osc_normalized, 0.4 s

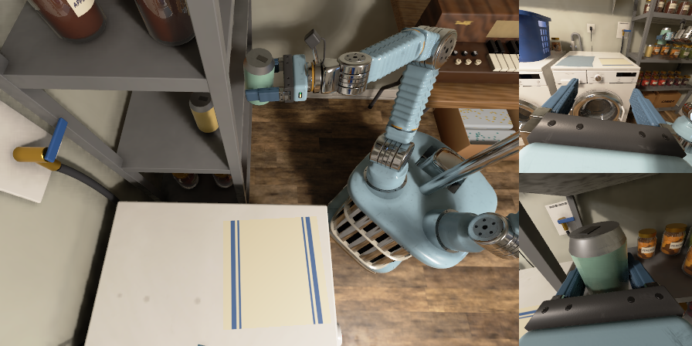R 413 -549 186, 71 -70 -12, -70 -71 -1, 68. L 351 300 109, 60 -79 -7, -79 -59 -13, 94. Camera 689 -245 645, -27 -26 -93, -72 69 1

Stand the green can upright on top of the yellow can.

[0.198, -0.216, 0.002, 0.000, 0.000, 0.000, -0.40, 0.001, -0.002, 0.000, 0.000, 0.000, 0.000, -1.00]
